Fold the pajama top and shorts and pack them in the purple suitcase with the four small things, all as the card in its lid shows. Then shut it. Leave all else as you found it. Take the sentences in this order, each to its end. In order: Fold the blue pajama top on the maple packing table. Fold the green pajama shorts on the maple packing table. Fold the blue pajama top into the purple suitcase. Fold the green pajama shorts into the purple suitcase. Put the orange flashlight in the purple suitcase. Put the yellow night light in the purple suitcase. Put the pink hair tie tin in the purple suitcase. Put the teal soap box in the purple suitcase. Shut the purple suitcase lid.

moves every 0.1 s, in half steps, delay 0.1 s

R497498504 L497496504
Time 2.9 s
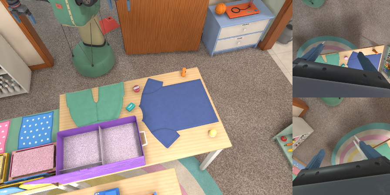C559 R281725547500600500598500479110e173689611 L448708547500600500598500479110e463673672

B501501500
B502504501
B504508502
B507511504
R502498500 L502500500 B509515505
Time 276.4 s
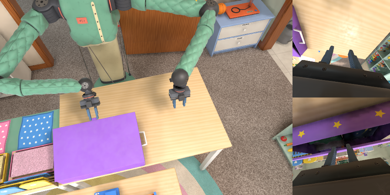C559 R405783385515568428598500520032e274719417 L535766395504597476598500519046e584698524

R496504504
hold
R496498504
hold
R496498504
R496506504
R496514504500502500500
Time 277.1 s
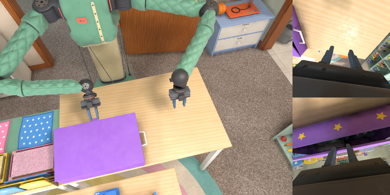C559 R405784385515567428598500520032e274719417 L535766395504597476598500519046e584698524

R496518504
R495522506
R495522506500502502500
R495522506e513506495
R496518504500502502500e515494491
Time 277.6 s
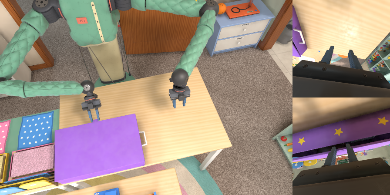C559 R405790385515566427598500520032e275723418 L535766395504597476598500519046e584698524

R496518504e517486488
R496514504500502502500e522474482
R496512504e528460477
R496512504e528462479
R496514504e524476484
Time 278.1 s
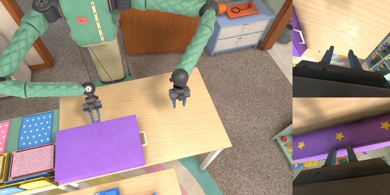C559 R405794385515565425598500520032e278717415 L535766395504597476598500519046e584697524

Re519490490
hold
hold
hold
R496510502504500502528
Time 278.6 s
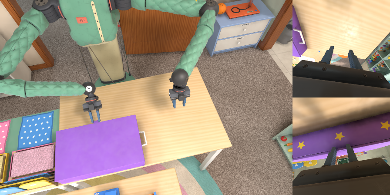C559 R405794385515564425598500519032e280713413 L535766395504597476598500519046e584697523

R494506501
hold
R496504500504500500534
hold
R498492504500500500503
R497492508
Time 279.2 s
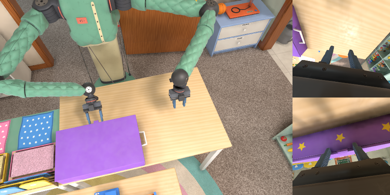C559 R404795385515565426598500520070e280713413 L535766395504597476598500519046e584697524

R497492510502502500503
R495490512
R493486513502500500500
R492482515
R493480513502500500500
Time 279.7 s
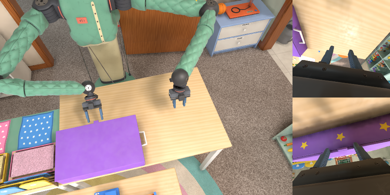C559 R404793388514566427598500519076e279712414 L535766395504597476598500519046e584697524

R495486510
R498494504500500500503
hold
hold
hold
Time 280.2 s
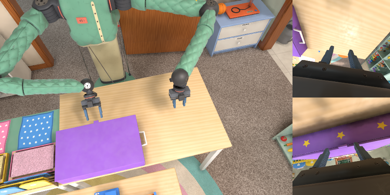C559 R403791389514567427598500519079e278710414 L535766395504597476598500519046e584697524

hold
R493486509502500500500 L498496502500500500540
R488476515504500500506 L498496502500500500540
R480466518508500501500 L498496502500500500540
R470462519512500503503 L498496502500500500535
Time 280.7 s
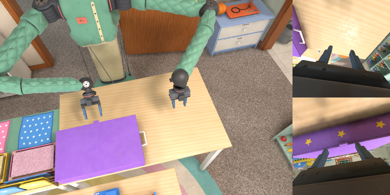C559 R402787391514569429598500519085e277709414 L535766395504597476598500519066e584697524

R458454520514500503500
R452448517516500504500
R446446515516500504500
R443448512516500504500e449452529
R441454508516500504500e445456533
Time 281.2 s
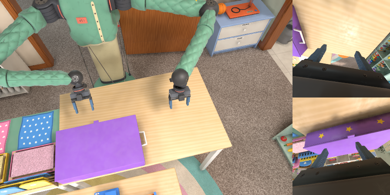C559 R390775396512578439598501519088e264698420 L535766395504597476598501519090e584697524

R439456504514500503503e442464537
R434458502514500503500e439468544 Le496502483
R430458499514500501500e437470550
R424462499512502501500e434478556 Le495508485
R416458496512502503500e436476560
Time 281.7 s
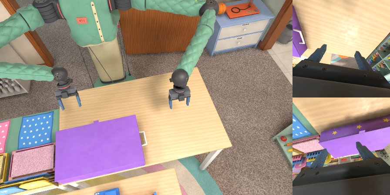C559 R372763396510586450598500519091e246688433 L535766395504597476598501519090e584697524

R410466493512500503500e433486568
R415464490510500503500e437488566
R444480495506500501500
R480492498 L498498502
hold
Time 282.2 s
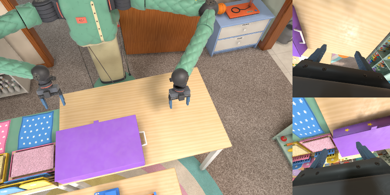C559 R353756395509590457598500519091e229684451 L535766395504597476598500519090e584697524

hold
hold
hold
L498494504
L498494504
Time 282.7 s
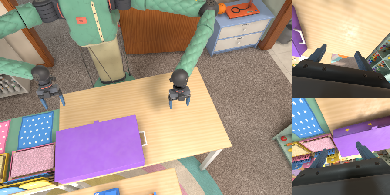C559 R354756394508590457598500519091e229684451 L535766395504597476598500519090e584697524

hold
hold
hold
hold
hold
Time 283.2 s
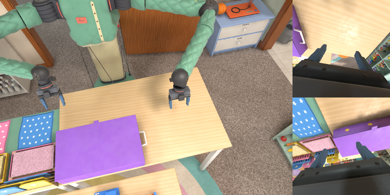C559 R354756394508590457598500519091e229684451 L535766395504597476598500519090e584697524

hold
hold
hold
hold
hold
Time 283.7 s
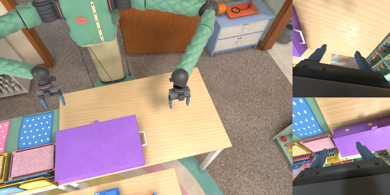C559 R354756394508590457598500519091e229684451 L535766395504597476598500519090e584697524

done
